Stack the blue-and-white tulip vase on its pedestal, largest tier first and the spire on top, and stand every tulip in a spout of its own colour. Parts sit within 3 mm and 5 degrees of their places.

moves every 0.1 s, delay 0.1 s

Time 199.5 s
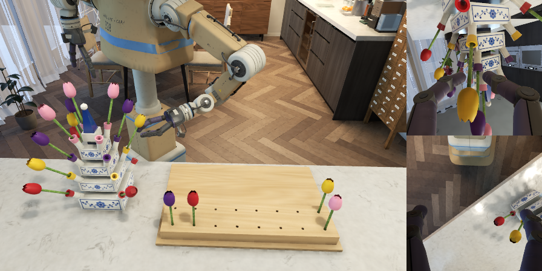C535 R389589487500600500573500432126t500426646i500574647e354513527 L451626436415518450549491413022t500520646i500481647e532570453

L530518477505491497500e508495507
L534518472507489496500e507493506
L536515469507488495500e504489499
L537512466507487495500e502487495
L536509463507487495500
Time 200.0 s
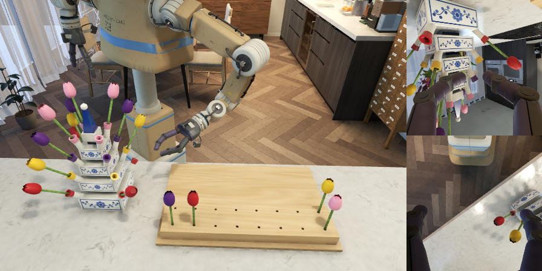C535 R389589487500600500573500432126t500426646i500574647e354513527 L468635421427529438563496423022t500520646i500481647e535566454

L534506462507487495500
L534505461507487495500
L532503461507488495500
L530502460507488496500
L528503458507488496500
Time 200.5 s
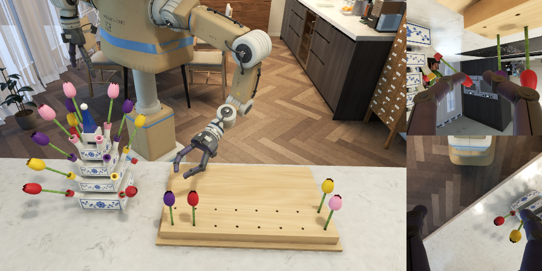C535 R389589487500600500573500432126t500426646i500574647e354513527 L486639399444543429578500438023t500520646i500481647e533556448

L524503460506490496500
L521504462504492497500
L516504469502495498500
L510504477
L502505483501499499500
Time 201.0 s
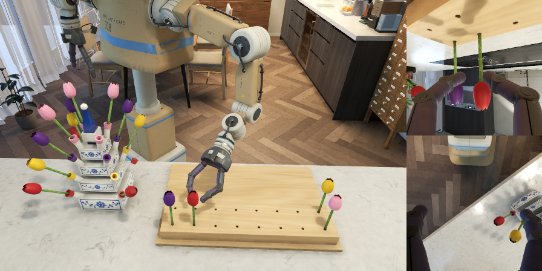C535 R389589487500600500573500432126t500426646i500574647e353513527 L496642380453549427585500447023t500520646i500481647e532555445

L494507485
L491508488
L492506491
L495502496
L498499499
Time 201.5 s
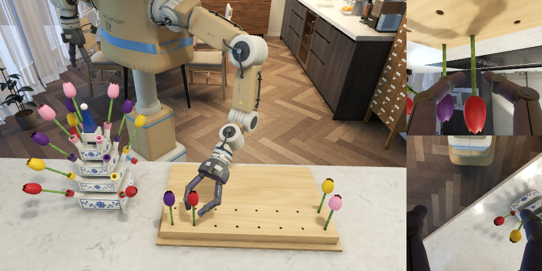C535 R389589487500600500573500432126t500426646i500574647e353513527 L493646374454550427585500447023t500520646i500481647e531560446

hold
hold
Lt500495500i500505500
hold
L500498502t500495500i500505500
Lt500495500i500506500
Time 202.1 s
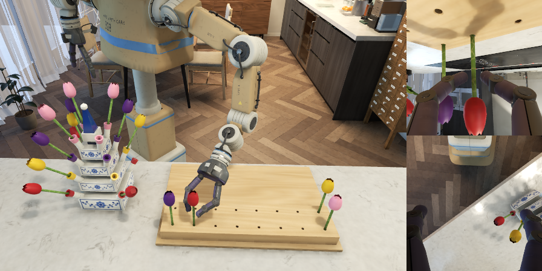C535 R389589487500600500573500432126t500426646i500574647e353513527 L493646374454550427585500447014t500515646i500485647e531560446

Lt500495500i500505500
Lt500495500i500506500
Lt500495500i500506500
Lt500495500i500506500
Lt500497498i500505497
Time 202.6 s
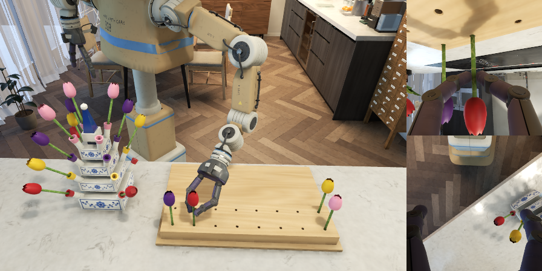C535 R389589487500600500573500432126t500426646i500574647e353513527 L493646374454550427585500447003t500510647i500490648e531560446

Lt500495497i500509495
L500496502
L500488502t500492497i500510496
L500480502i500509497
L500474502
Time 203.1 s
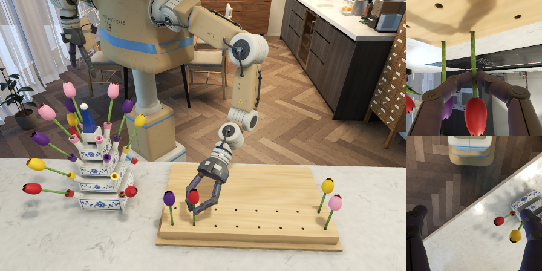C535 R389589487500600500573500432126t500426646i500574647e353513527 L493643374454550427585500447001t500509646i500491647e531555445

L499474503
L496479509499500501500
L491486516497500503500
L484491528494499506500
L479493539491498510500
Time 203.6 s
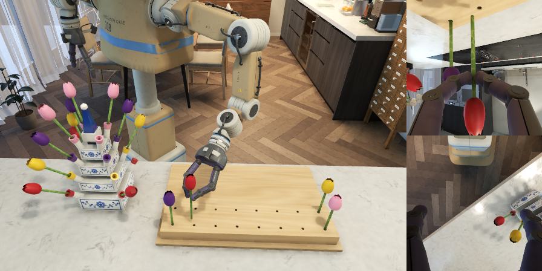C535 R389589487500600500573500432126t500426646i500574647e353513527 L489634380453546425585502448001t500508646i500491647e530549443

L477494544489497513500
L475495546488497514500
L473497549487497514500
L473497550487497514500e507558549
L473496550488497513500e505554558
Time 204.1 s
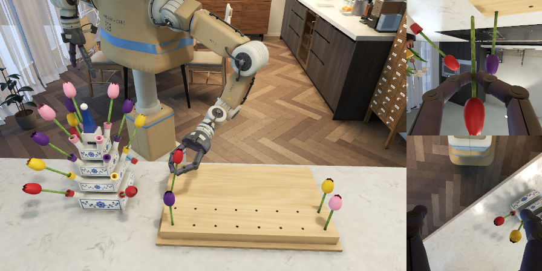C535 R389589487500600500573500432126t500426646i500574647e353513527 L476632403450519415587512451001t500508646i500491647e535572458

L474496551489497513500e500550564
L474496551490497512500e493544565
L475496550492497511500e487536565
L475497551493498511500e482530566
L476497551493498510500e478523565
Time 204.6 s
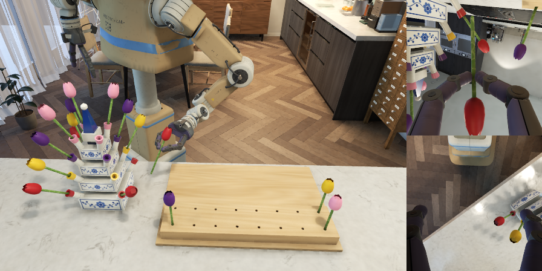C535 R389589487500600500573500432126t500426646i500574647e354513527 L463630428455495411586522455001t500508646i500491647e531594492

L480497547494499508500e478515556
L482497542496499507500e479509549
L486498533498499505500e483504537
L489500523498500503500e486503523
L491504512
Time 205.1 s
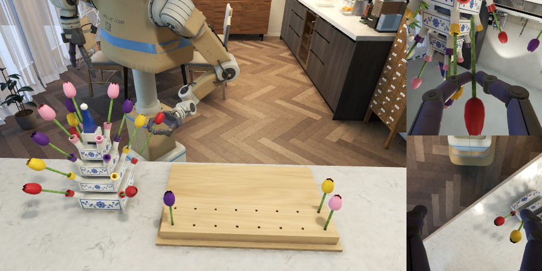C535 R389589487500600500573500432126t500426646i500574647e354513526 L455629447458485410585528456001t500508646i500491647e521598515

L493506502
L496504498
L498501500
hold
hold
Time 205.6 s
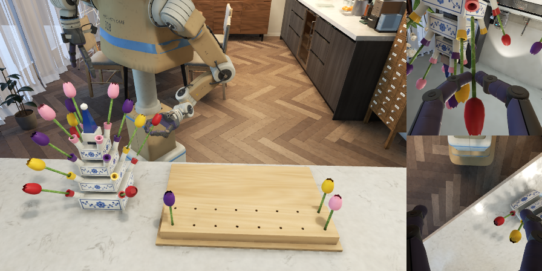C535 R389589487500600500573500432126t500426646i500574647e354513526 L453631447458484411585528455001t500508646i500491647e518600516

L498503498502501499500
L495508494504501499500
L492512492
L490513492501501500500
L490513493
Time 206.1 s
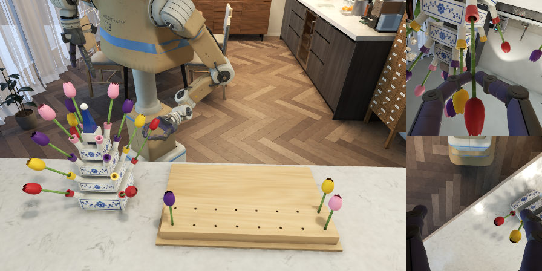C535 R389589487500600500573500432126t500426646i500574647e354513526 L450636444456487411584529455001t500508646i500491647e515602513

L492512494
L493510495
L494507496
L497504499
hold
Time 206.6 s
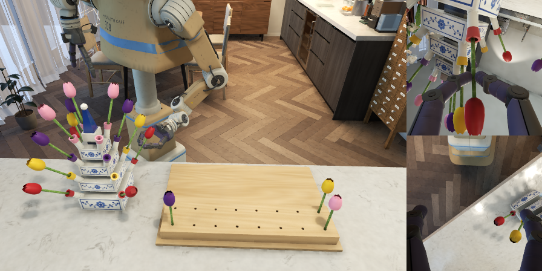C535 R389589487500600500573500432126t500426646i500574647e354513526 L446641441456487411584529454001t500508646i500491647e510606512

hold
hold
hold
hold
hold
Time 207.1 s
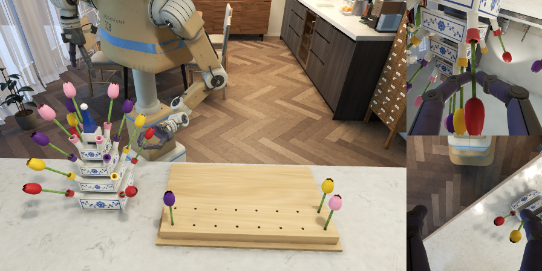C535 R389589487500600500573500432126t500426646i500574647e354513526 L447641441456488411584529454001t500508646i500491647e510606512

hold
hold
hold
hold
hold
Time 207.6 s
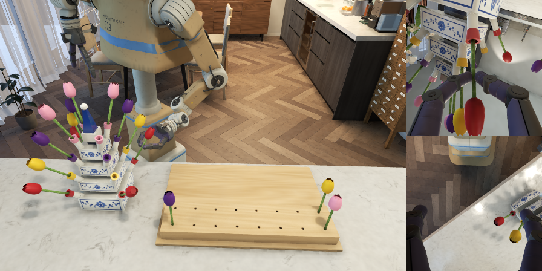C535 R389589487500600500573500432126t500426646i500574647e354513526 L447641441456488411584529454001t500508646i500491647e510606512

Lt500495498i500510496
Lt500497499i500505498
Lt500501500i500499500
Lt500502500i500497500
Lt500504500i500495500
